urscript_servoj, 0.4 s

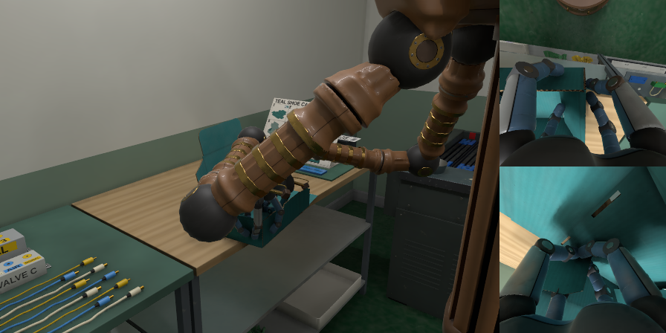R joints 63 29 -96 109 17 -78 -53, 665 -125 17, 46 12 -88, -9 99 8, 3, tips 0 -18 172, 11 -11 169, 0 4 174, -9 -5 178. L joints 43 50 -98 111 50 -97 29, 543 72 50, 0 -1 -100, -79 62 -1, 70, tips 0 20 180, 60 0 179, 2 -69 179, -20 0 179. Torso joints 463. Base. Camera -147 939 642, 59 -73 -33, -78 -62 -1
servoj([1.1032, 0.5121, -1.6832, 1.8963, 0.2977, -1.3599, -0.9181]) # right
rq_move(251) # right
set_thumb([0.000, -0.018, 0.172]) # right
set_index([0.011, -0.011, 0.169]) # right
set_middle([0.000, 0.004, 0.174]) # right
set_ring([-0.009, -0.005, 0.178]) # right
servoj([0.7584, 0.8678, -1.7112, 1.9328, 0.8643, -1.6925, 0.5124]) # left
rq_move(164) # left
set_thumb([0.000, 0.020, 0.180]) # left
set_index([0.060, 0.000, 0.179]) # left
set_middle([0.002, -0.069, 0.179]) # left
set_ring([-0.020, 0.000, 0.179]) # left
set_torso([0.463])
set_base([0.000, 0.000, 0.0000])

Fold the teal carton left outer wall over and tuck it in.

servoj([1.1374, 0.4955, -1.7124, 1.8782, 0.2986, -1.3131, -0.9230]) # right
rq_move(255) # right
set_thumb([0.000, -0.004, 0.163]) # right
set_index([-0.007, 0.000, 0.155]) # right
set_middle([0.000, -0.029, 0.146]) # right
set_ring([0.030, 0.000, 0.144]) # right
servoj([0.7549, 0.8681, -1.7078, 1.9296, 0.8663, -1.6951, 0.5151]) # left
rq_move(236) # left
set_thumb([0.000, -0.006, 0.163]) # left
set_index([0.021, 0.000, 0.166]) # left
set_middle([0.001, -0.029, 0.169]) # left
set_ring([0.014, 0.000, 0.156]) # left
set_torso([0.462])
set_base([0.000, 0.000, 0.0003])
